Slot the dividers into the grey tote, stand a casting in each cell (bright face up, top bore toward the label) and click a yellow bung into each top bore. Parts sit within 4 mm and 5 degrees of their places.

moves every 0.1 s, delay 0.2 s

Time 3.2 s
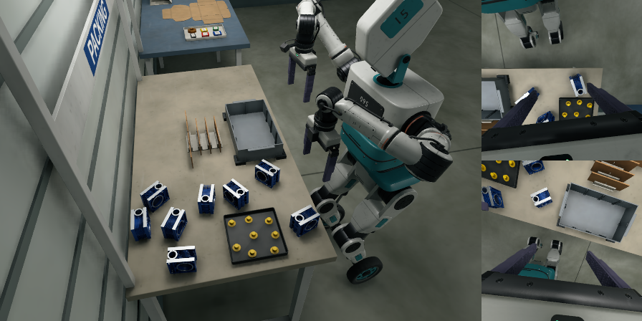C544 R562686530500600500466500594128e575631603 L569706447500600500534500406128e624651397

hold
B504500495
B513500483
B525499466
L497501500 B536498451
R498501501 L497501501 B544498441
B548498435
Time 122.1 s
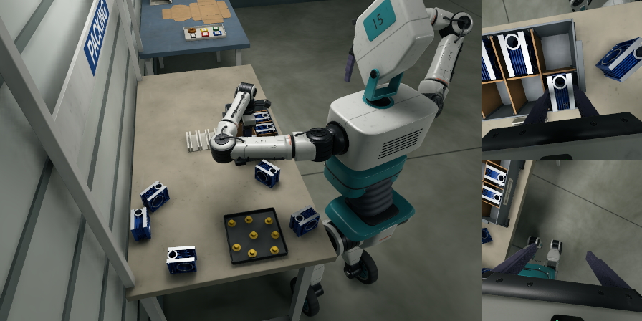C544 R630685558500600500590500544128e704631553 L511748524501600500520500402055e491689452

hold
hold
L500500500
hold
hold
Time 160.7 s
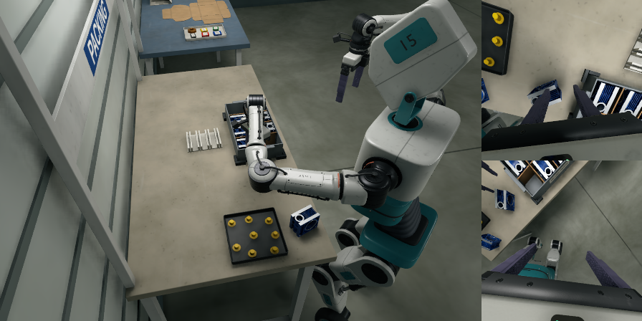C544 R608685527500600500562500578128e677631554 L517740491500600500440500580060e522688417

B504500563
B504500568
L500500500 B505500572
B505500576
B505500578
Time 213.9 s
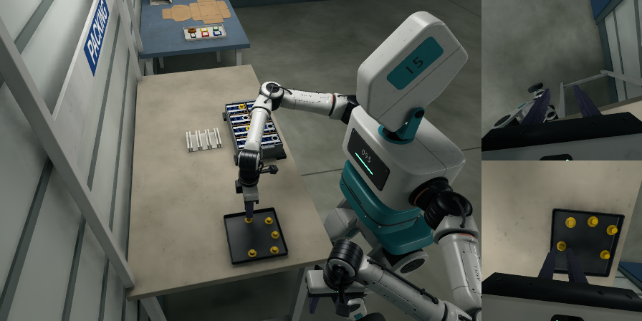C544 R512751431500600500513500401024e532672503 L561731337500600500400500497060e626684305

R500509500
R501519500
R501523500
R501522500
R500515500
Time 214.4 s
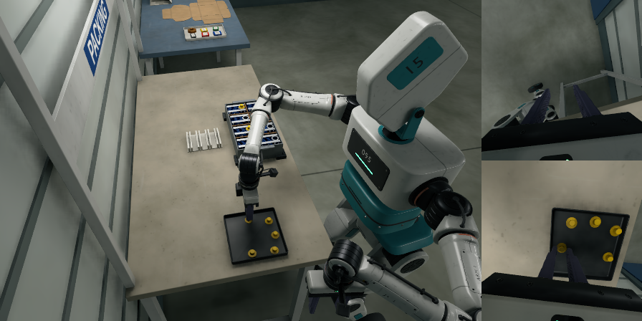C544 R512756431500600500513500401024e531674502 L561731337500600500400500497060e626684305

R500509500500500500476
hold
hold
hold
hold
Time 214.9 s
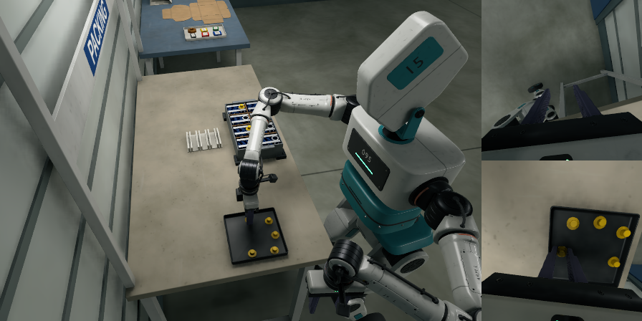C544 R512761431500600500513500401019e531677502 L561731337500600500400500497060e626684305

hold
R500500501
R500493501e501493502
R500482501e501488501
R501465503e503481507
R502455509
R504455526
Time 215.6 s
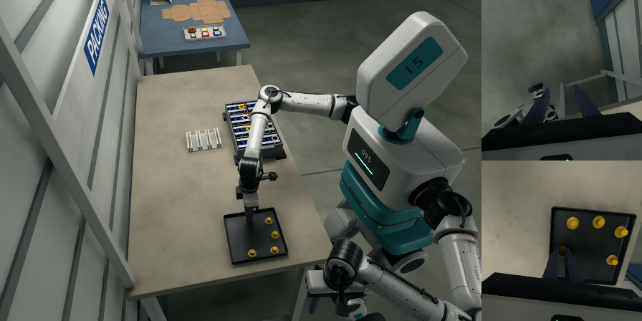C544 R512758431500600500513500401014e531674502 L561731337500600500400500497060e626684305

R505462543
R506476555500499499500
R508489562
R508496564501499499500
R509500565501499499500
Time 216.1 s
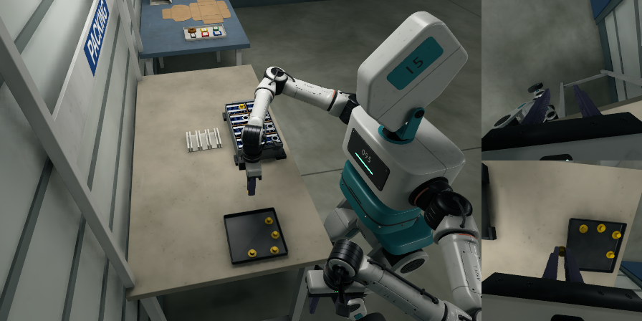C544 R514737449499600499514500401014e537665521 L561731337500600500400500497060e626684305

R509501565501499499500e533509553
R508501565501499500500e537511549
R508501564501499500500e541515546
R508501565501499499500
R508501565501499499500
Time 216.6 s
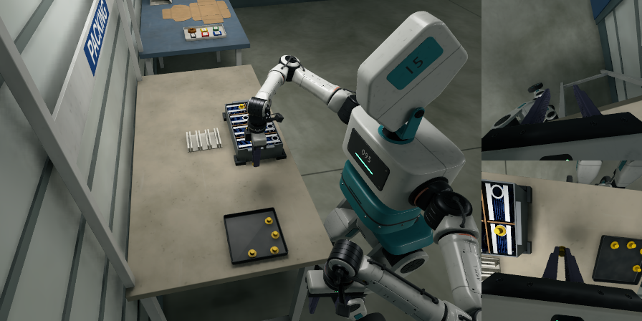C544 R520736487499600499516499401014e559672556 L561731337500600500400500497060e626684305

R508501565
R508501565501499500500
R508501565501498500500
R508501566
R508501566502499499500e536520509
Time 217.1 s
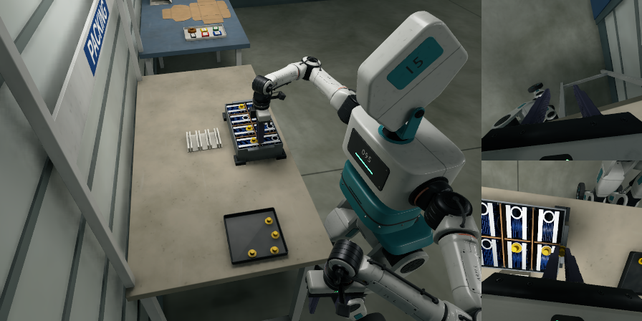C544 R525736519500600499518499402014e580682569 L561731337500600500400500497060e626684305

R508502566
R507504564
R508505562501499500500e524502503
R507506557e522495503
R505508543e513498501
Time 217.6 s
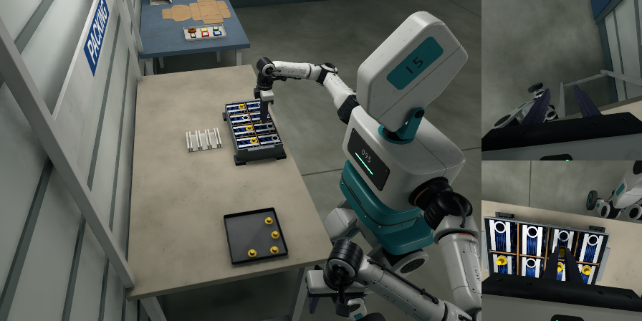C544 R531737557500600499520499402014e602691574 L561731337500600500400500497060e626684305

R503509528e506501500
R501506514e503500500
Re500500500
R500500501
hold
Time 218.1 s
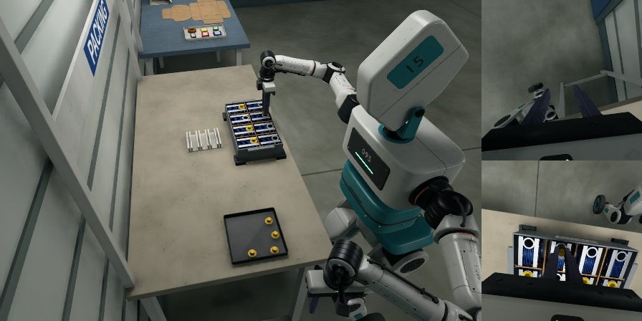C544 R533740573500600499520499402014e606691574 L561731337500600500400500497060e626683305

hold
R501503500
R501506501
R501508501
R500509500
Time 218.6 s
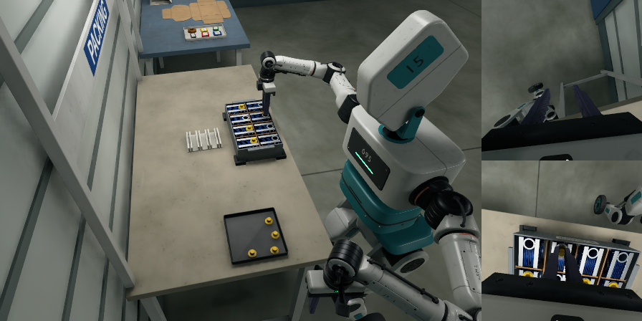C544 R534742574500600500520500402014e607691574 L561731337500600500400500497060e626683305

R500509500
R500509500
R500511500
R500515501
R501515501
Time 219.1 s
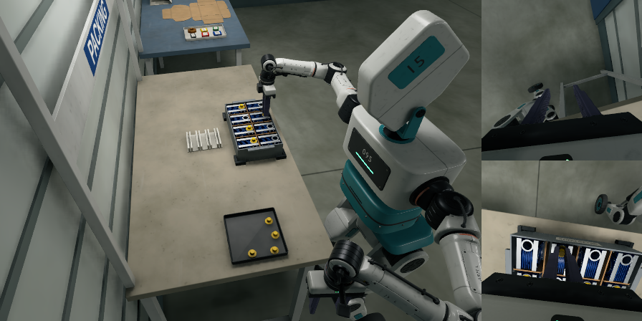C544 R534744574499600500520501402014e607691574 L561731337500600500400500497060e626683305

hold
R500510500
R500505500
R500501500
R500497500
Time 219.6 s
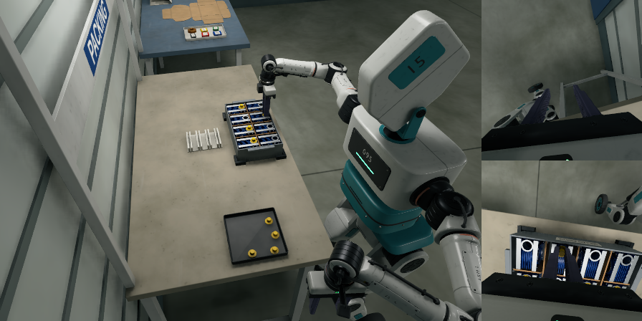C544 R534744574499600500520500402014e608691574 L561732337500600500400500497060e626684305

hold
hold
R500498500
hold
hold
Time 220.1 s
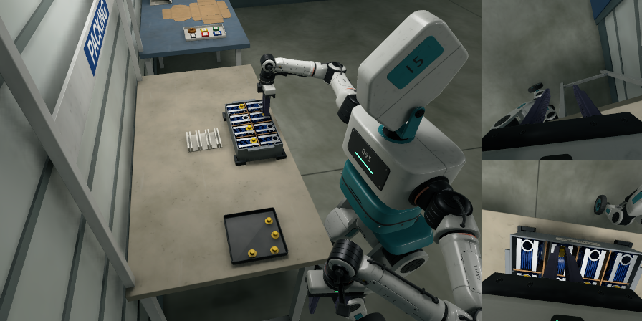C544 R534744574500600500520500402014e607691574 L561731337500600500400500497060e626683305

R500502500
R500505500500500500510
hold
hold
hold
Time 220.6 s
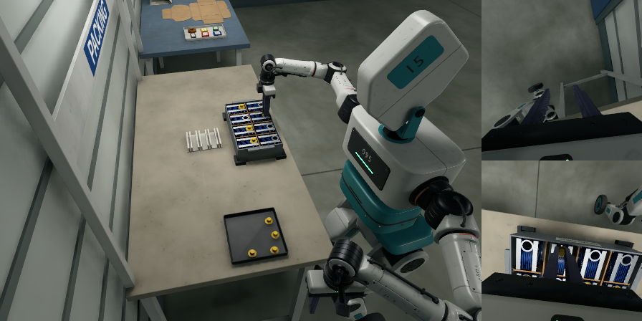C544 R534744574500600500520500402014e607690574 L561731337500600500400500497060e626683305

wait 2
R500501500
R500495500
R500485501
R500472500
R500464497e494489501
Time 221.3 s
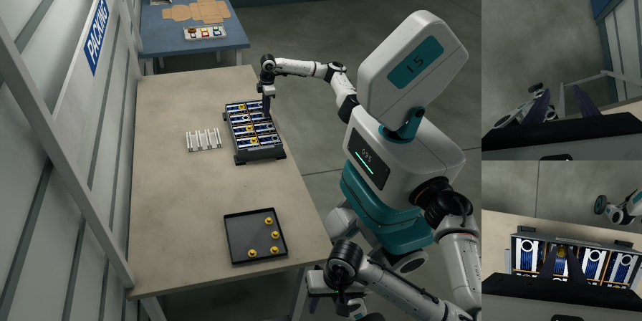C544 R534744574500600500520500402024e607690574 L561731337500600500400500497060e626683305

R499470484e491492500
R499481469500498500500
R497489454500495500500
R498495444500493499500
R498497439500490499500
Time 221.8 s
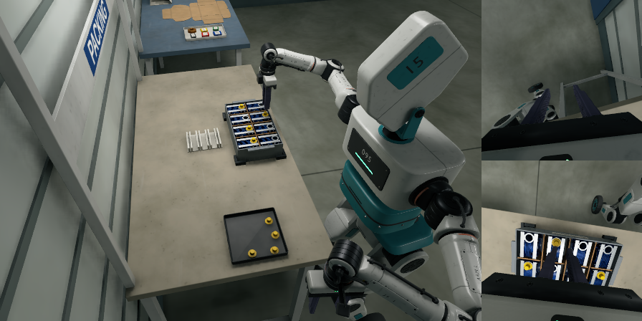C544 R533729567499600500521500402024e603688574 L561731337500600500400500497060e626684305

R498498439499487500500
R498499439499483500500
R498500438499481500500
R498500437499481500500
R499500438499481500500
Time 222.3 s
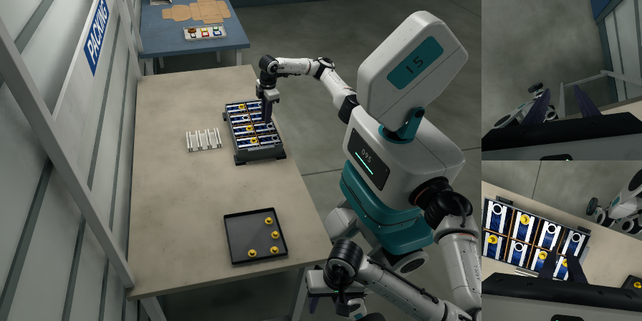C544 R531727535500600501542501409024e591684573 L561731337500600500400500497060e626684305

R500501439499481499500
R500500438499481499500e455489474
R500500438499481500500e455487468
R500500439499481500500e457488464
R501500439499481500500e459490460
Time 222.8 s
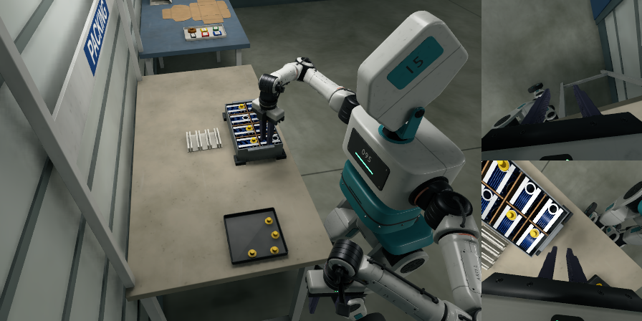C544 R530727501501600501572500430024e567679562 L561731337500600500400500497060e626684305

R502500439499481500500e462489455
R502500438499481500500
R502500438499481500500
R503500438499481500500
R503501439499481501500
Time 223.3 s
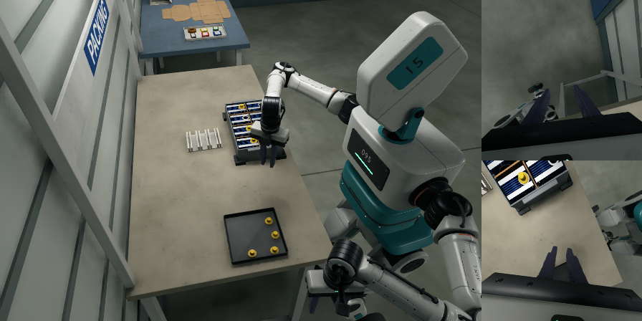C544 R530727467500600501592500461024e544672539 L561731337500600500400500497060e626684305

R503502439498481501500
R504504439498481500500
R504507440499482500500
R504512441499483501500
R504519443499485501500e503505446
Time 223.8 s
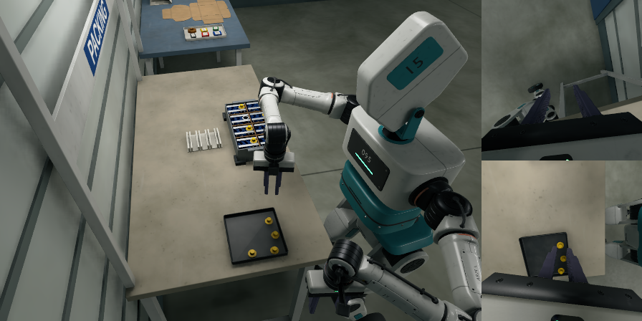C544 R532728433501600501600499496024e532671507 L561731337500600500400500497060e626684305

R503526447499488500500
R502533457499492500500
R501538470499496501500
R499533484499498501500
R498524494
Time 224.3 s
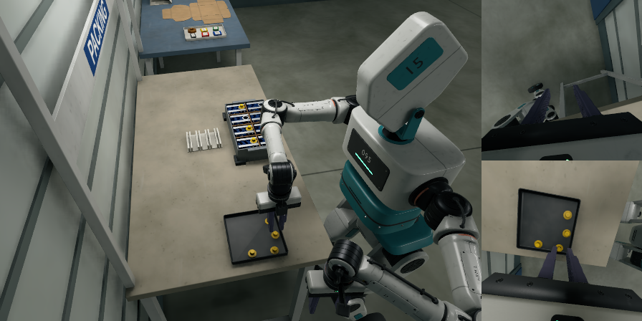C544 R534740403501600501598499522024e533676478 L561731337500600500400500497060e626684305

R498513499
R498504500499500501500
hold
hold
R500509501
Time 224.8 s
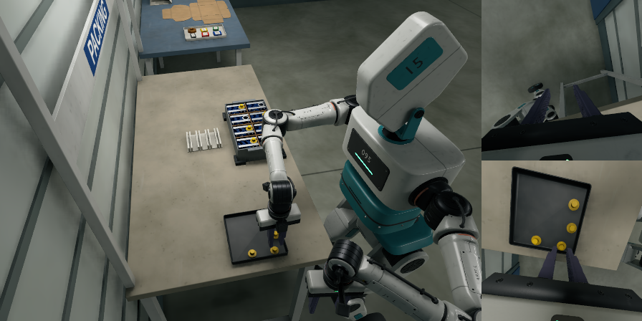C544 R534750399500600500597500524024e534681474 L561731337500600500400500497060e626684305

R500519501
R500523501
R499521500
R500516500
R500509500500500500476
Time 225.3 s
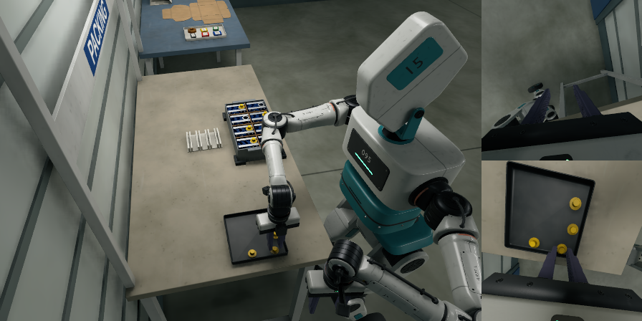C544 R534757399500600500597500524024e534685474 L561731337500600500400500497060e626684305

hold
hold
R500502500
R500501500
R500494500
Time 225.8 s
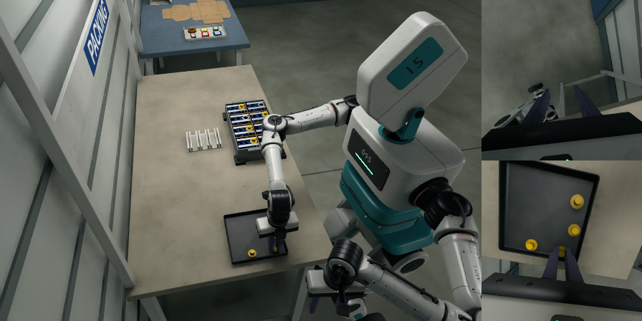C544 R534761399500600500597500524015e534687474 L561731337500600500400500497060e626684305

R500483501
R500467502500501500500
R499456506500503500500
R496453516500506500500
R494459530500509499500
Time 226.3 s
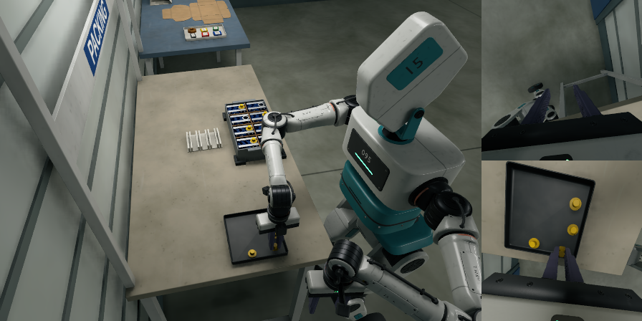C544 R533751400500600500597500522014e533680476 L561731337500600500400500497060e626684305

R491475544500512499500
R489491555501515499500
R488499560501518499500
R489500561501519500500
R492500561501519500500
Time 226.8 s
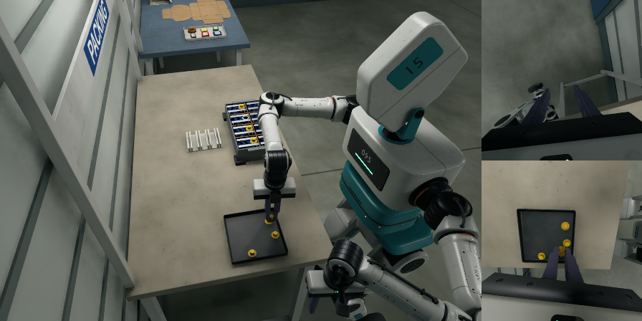C544 R529736422500600499600500500014e531675501 L561731337500600500400500497060e626684305

R494501562501519499500
R496501562501519499500e518499559
R498501562501519499500
R500501562501519499500
R503501562501519499500
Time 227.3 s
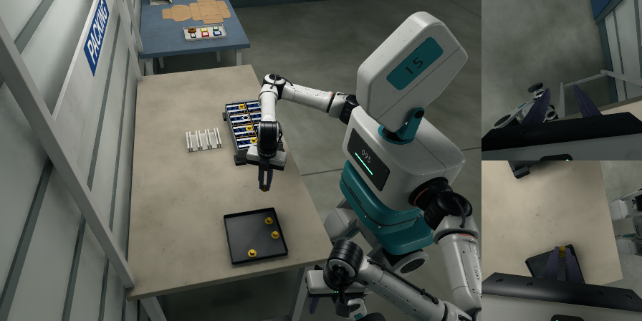C544 R527736452500600499595500468014e537675527 L561731337500600500400500497060e626684305

R506501562501519500500
R508500562501519500500
R510500561501519499500
R512501561501519499500
R514503560501517500500
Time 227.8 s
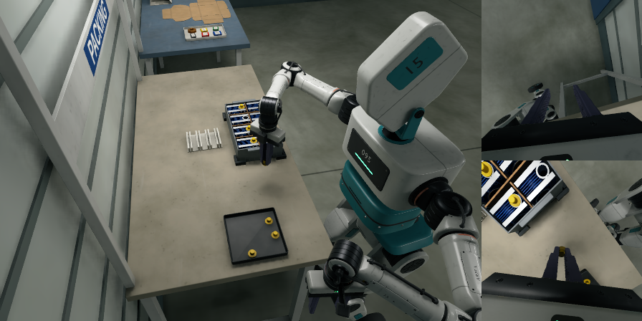C544 R530736486499600499577500436014e558679556 L561731337500600500400500497060e626684305

R516503559501515500500
R516503556501511499500
R515505550501506499500
R511507537501503500500e538507507
R507508524e524508503
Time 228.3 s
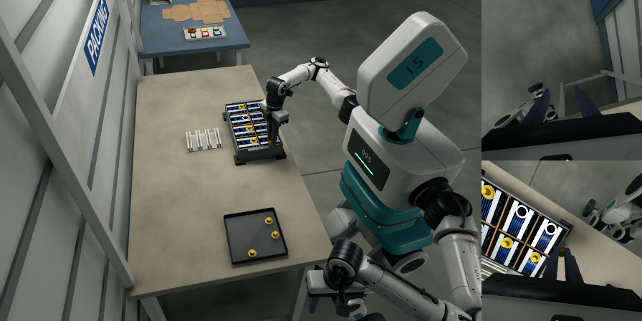C544 R538738519500600499555499416014e590684572 L561731337500600500400500497060e626684305

R503505512e510503501
hold
R500500500
hold
hold
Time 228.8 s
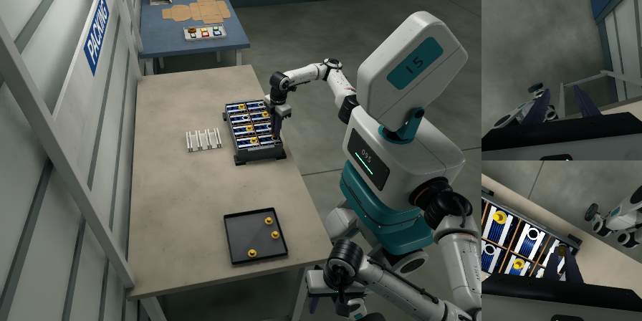C544 R542740530500600500553500415014e602686574 L561731337500600500400500497060e626684305

R501503500
R502506500
R501508501
R500508501
R500508500
R500509499
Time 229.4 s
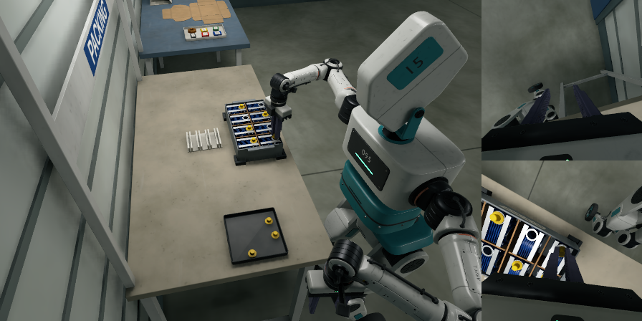C544 R543743530500600500553500415014e603686574 L561731337500600500400500497060e626684305

R501511500
R501514500
R500514500
R500513500
R500509500
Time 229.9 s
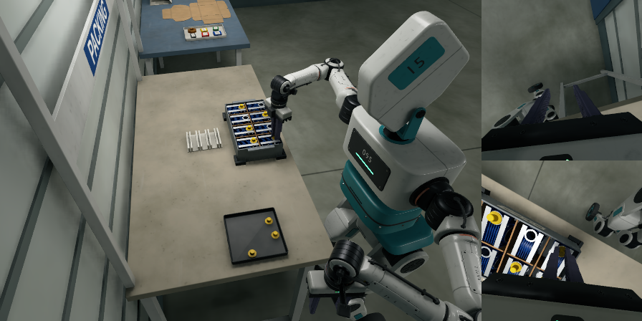C544 R543744530499600500553501415014e603686574 L562731337500600500400500497060e626684305

R500504500
R500500500
R500497500
R500496500
hold
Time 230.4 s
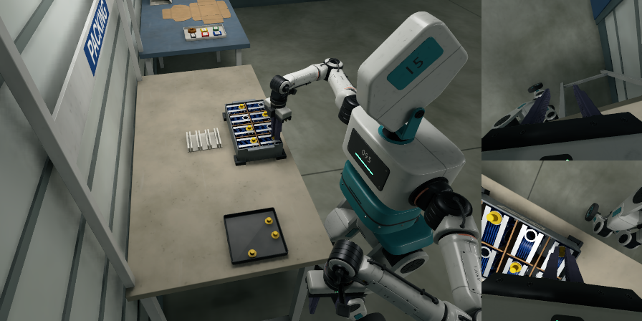C544 R543744531500600500553500415014e603686574 L561731337500600500400500497060e626684305

hold
hold
R500502499
R500504499500500500510
R500503500
hold
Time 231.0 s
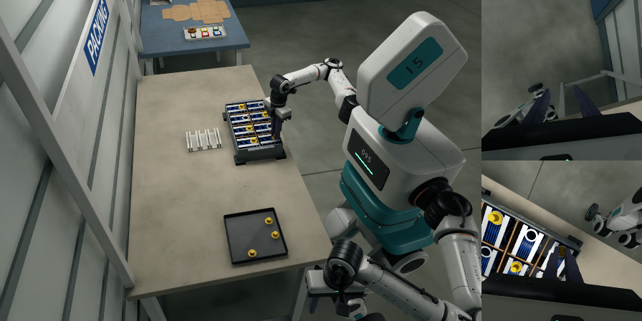C544 R543744530500600500553500415014e603686574 L561731337500600500400500497060e626684305

hold
hold
hold
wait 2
R500500500
R500493500
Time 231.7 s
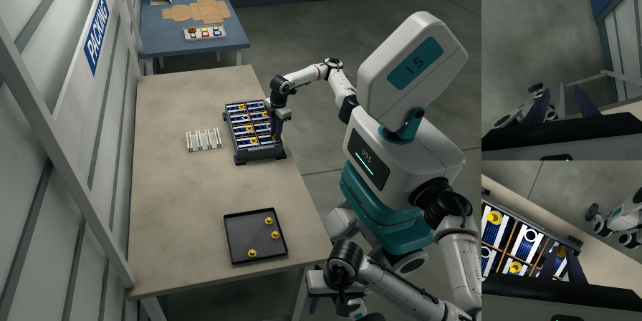C544 R543744530500600500553500415024e603686574 L561731337500600500400500497060e626684305

R500483499
R499474496
R497472490
R491480475500501500500
R486489460
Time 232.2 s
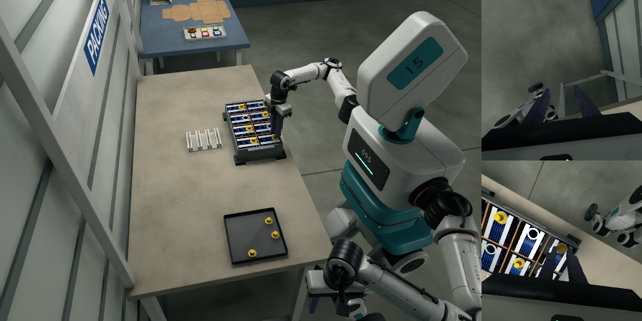C544 R542736529500600500553500415024e599685574 L561731337500600500400500497060e626684305

R483495449500502499500
R482497443500503500500
R484498439500503500500e442488470
R486498439499503500500e447486466
R488499439499504500500
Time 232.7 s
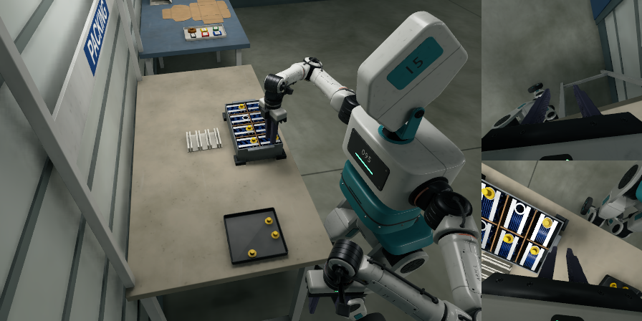C544 R534731507500600501550501413024e575681567 L561731337500600500400500497060e626684305

R491500438499504500500
R494500438499504501500
R498500437499504501500
R501501437499503501500e470490448
R504503438499503501500
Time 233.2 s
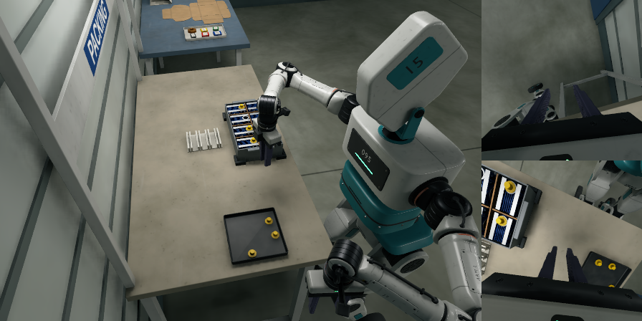C544 R528730470500600501543500410024e543674538 L561731337500600500400500497060e626684305

R507505438499504500500
R510508439499504500500
R511513441499503501500
R512518444499503501500
R511527451
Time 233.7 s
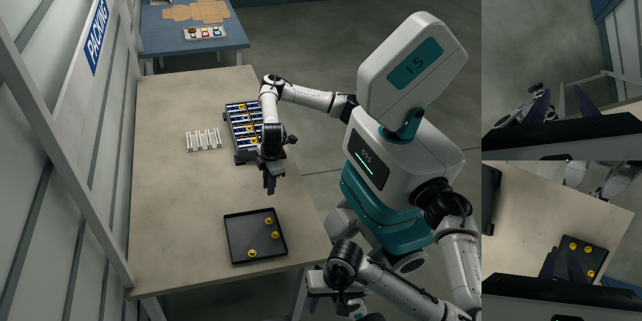C544 R531733436500600501536501407024e532672507 L561731337500600500400500497060e626684305

R509534461499501500500
R505532477
R501525491
R499514498
hold
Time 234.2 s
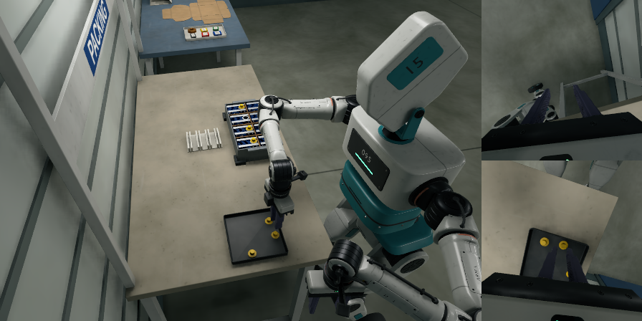C544 R535747415501600501534501406024e531678490 L561731337500600500400500497060e626684305

hold
hold
R500509500
R501519500
R501523500
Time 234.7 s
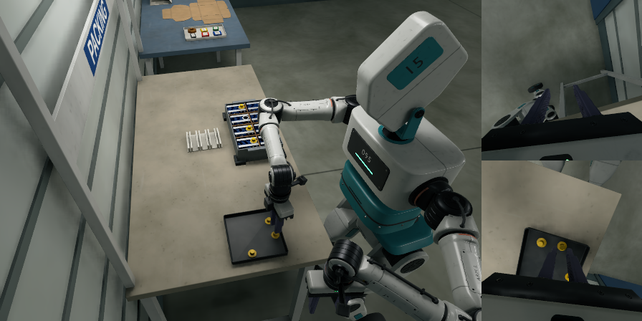C544 R535751415500600500534500406024e531680489 L561731337500600500400500497060e626684305

R500522500
R500516500
R500509500500501500476
hold
hold
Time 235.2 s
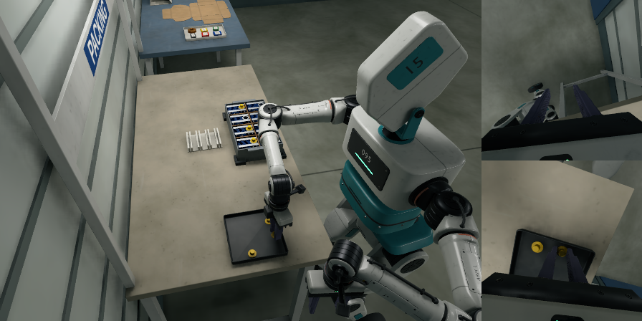C544 R536761415500600500534500406024e531686489 L561731337500600500400500497060e626684305

hold
hold
hold
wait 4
R500501501500500500500
R500493501
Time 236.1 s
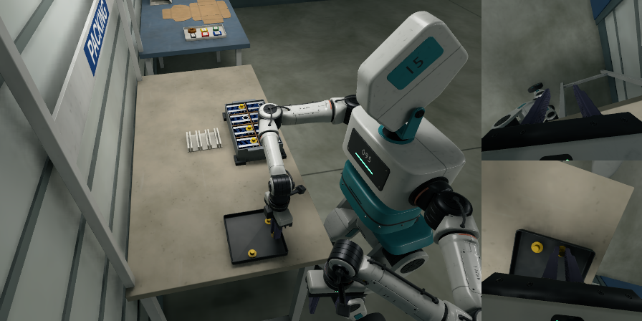C544 R535761415500600500533500406015e531686489 L561731337500600500400500497060e626684305

R500482501
R500466502
R499454506
R497452518e500474520
R495459532500501500500e501476531
